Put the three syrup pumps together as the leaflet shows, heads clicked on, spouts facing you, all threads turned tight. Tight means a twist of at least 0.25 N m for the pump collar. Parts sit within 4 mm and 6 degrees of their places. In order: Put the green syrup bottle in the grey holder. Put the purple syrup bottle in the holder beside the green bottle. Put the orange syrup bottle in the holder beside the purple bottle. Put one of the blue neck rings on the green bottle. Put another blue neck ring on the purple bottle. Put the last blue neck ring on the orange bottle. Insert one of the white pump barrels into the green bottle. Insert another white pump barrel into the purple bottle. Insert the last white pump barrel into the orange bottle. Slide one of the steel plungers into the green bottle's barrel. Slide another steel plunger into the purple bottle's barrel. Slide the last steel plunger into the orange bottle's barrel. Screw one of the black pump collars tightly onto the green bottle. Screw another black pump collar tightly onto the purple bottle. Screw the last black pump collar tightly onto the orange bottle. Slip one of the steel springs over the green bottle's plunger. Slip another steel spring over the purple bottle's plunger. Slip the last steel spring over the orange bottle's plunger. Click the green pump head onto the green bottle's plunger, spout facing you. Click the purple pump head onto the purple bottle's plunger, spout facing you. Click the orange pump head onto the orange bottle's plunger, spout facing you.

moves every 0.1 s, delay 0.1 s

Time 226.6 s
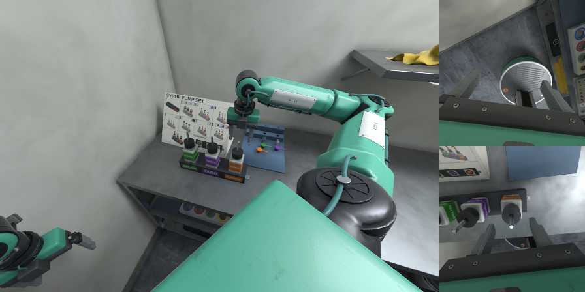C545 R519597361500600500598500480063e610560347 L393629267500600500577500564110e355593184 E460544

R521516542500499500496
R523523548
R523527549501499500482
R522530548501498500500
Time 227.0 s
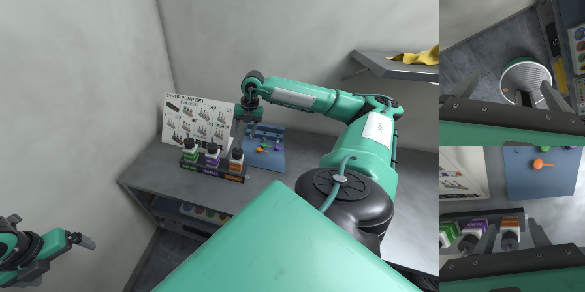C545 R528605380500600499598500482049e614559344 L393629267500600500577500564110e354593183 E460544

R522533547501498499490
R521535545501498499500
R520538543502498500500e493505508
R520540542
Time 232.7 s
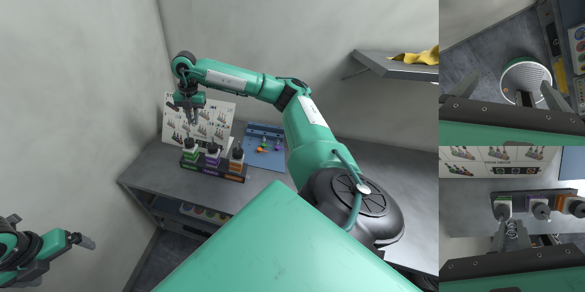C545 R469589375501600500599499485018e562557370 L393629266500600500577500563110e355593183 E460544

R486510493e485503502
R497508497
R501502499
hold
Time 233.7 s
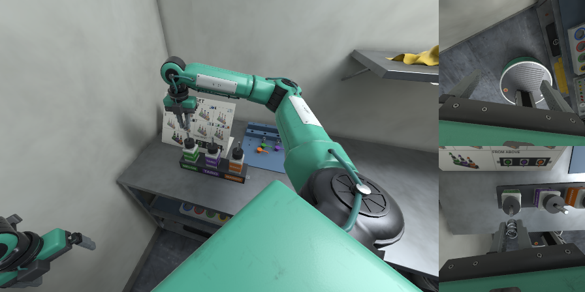C545 R463592372500600500599500485018e554557371 L393629266500600500577500564110e355593183 E460544

hold
hold
R501503503
R501508506
R502510506
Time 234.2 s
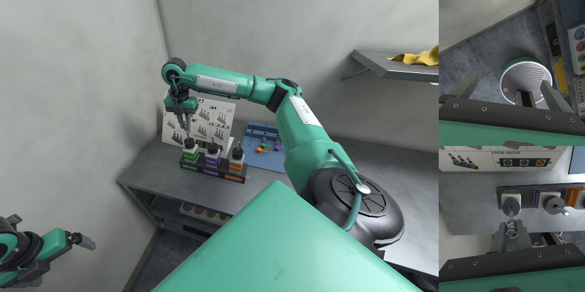C545 R463593374500600500599500485018e555557371 L393629266500600501577500564110e355593183 E460544

R501510503
R501513500
R500516499
R501522499
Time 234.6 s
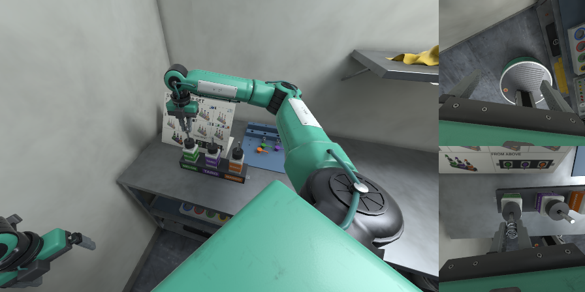C545 R463599375500600500599500485018e556560371 L393629266500600500577500564110e355593183 E460544

R501525500
R501521500
R500513499
R500505499
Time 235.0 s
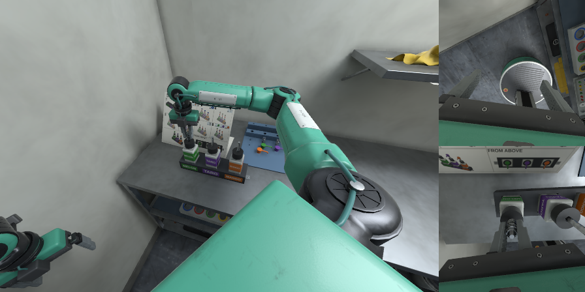C545 R463608375500600500599500485018e556564371 L393629266500600500577500563110e355593183 E460544

hold
R501499499
hold
R501499499500500500515
hold
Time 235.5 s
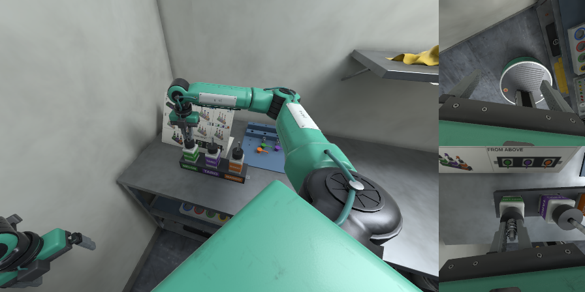C545 R463609375500600500599500485018e556564371 L393629266500600500577500564110e355593183 E460544

hold
hold
R501497499
R501488499
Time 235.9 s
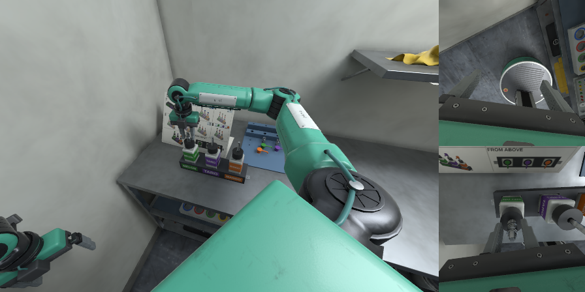C545 R463609375500600500599500485033e556564371 L393629266500600500577500564110e355593183 E460544

R501478499
R501473500
R505473501
R518479506
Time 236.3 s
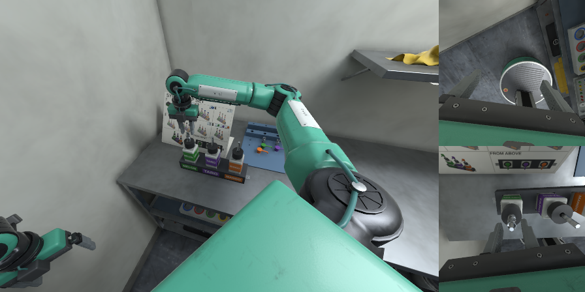C545 R464601375500600500599500485033e556562371 L393629266500600500577500564110e355593183 E460544

R533486512
R548495518
R557502521
R560508523
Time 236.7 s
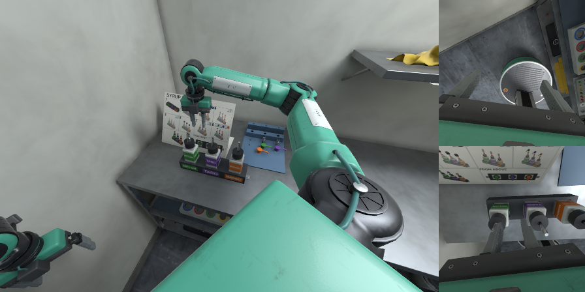C545 R479596381500600500599500485033e567559369 L393629266500600501577500563110e355593183 E460544

R560513523
R557519522e546501480
R555524521e542500479
R554526520500499500500
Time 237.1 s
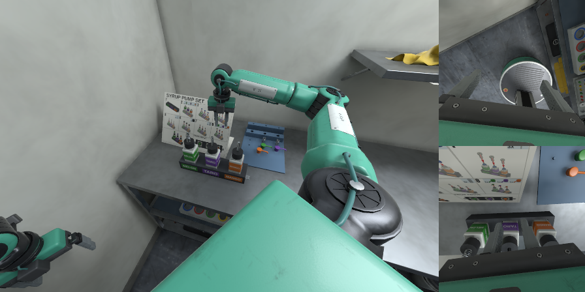C545 R503603391500600500599500485033e589560361 L393629266500600501577500564110e355593183 E460544

R555527520
R554526521
R554526521
R554525520
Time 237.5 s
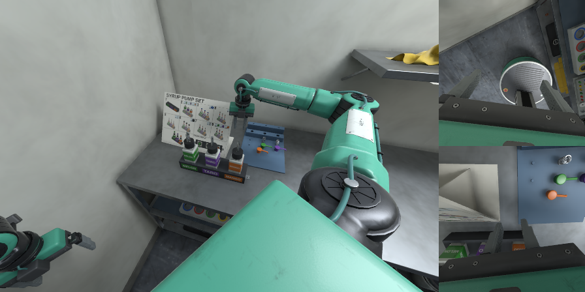C545 R527615401500600499599500486033e605561351 L393629267500600500577500564110e354593183 E460544

R554525520
R553527520
R552529520
R549530519
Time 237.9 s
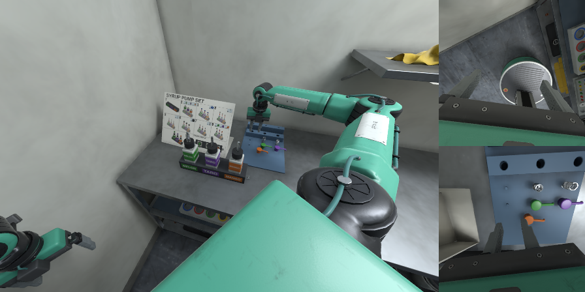C545 R549627410500600499599500486033e614559344 L393629267500600500577500564110e354593183 E460544

R545532517
R531528512
R517522506
R506512501
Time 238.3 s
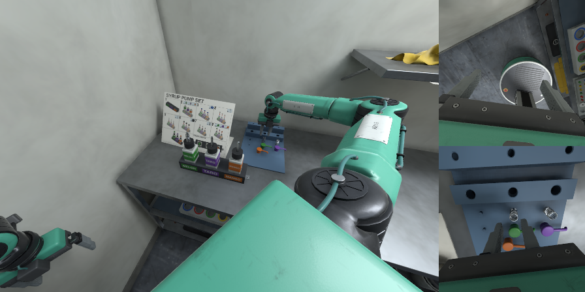C545 R566640417500600499599500486033e616559341 L393629267500600500577500564110e354593183 E460544

hold
hold
R500498499
R500500499
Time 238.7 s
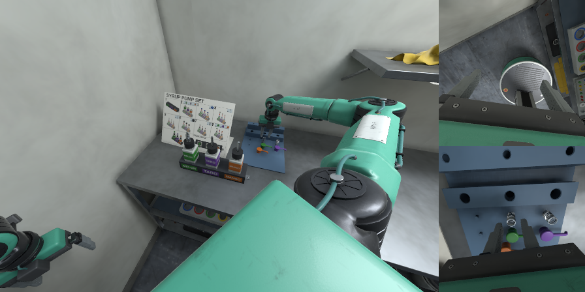C545 R567642417500600499599500486033e616560341 L393629267500600500577500564110e354593183 E460544

R499511499
R499522499
R500523499
R501515499
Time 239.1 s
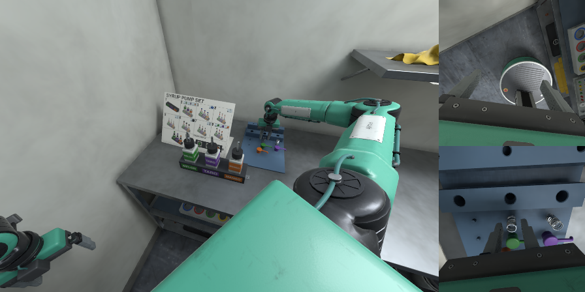C545 R567649417500600499599500486033e615561343 L393629267500600500577500564110e354593183 E460544

R500507498
hold
hold
R500498499500500500483
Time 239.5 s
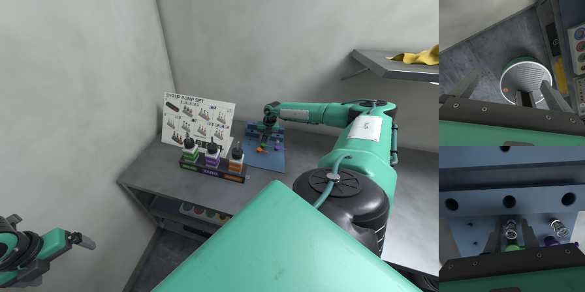C545 R567652417500600499599500486033e614562343 L393629267500600500577500563110e354593183 E460544

hold
hold
hold
hold
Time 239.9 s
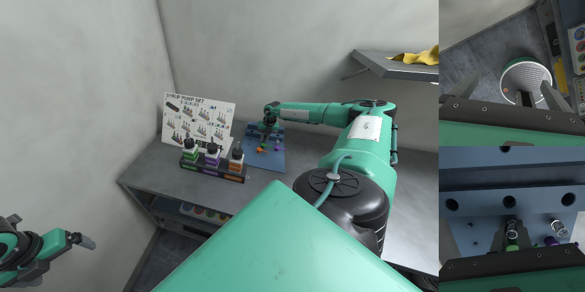C545 R567652417500600499599500486018e614562343 L393629267500600500577500564110e354593183 E460544

hold
hold
hold
R499498499
R499497499
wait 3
R498489497
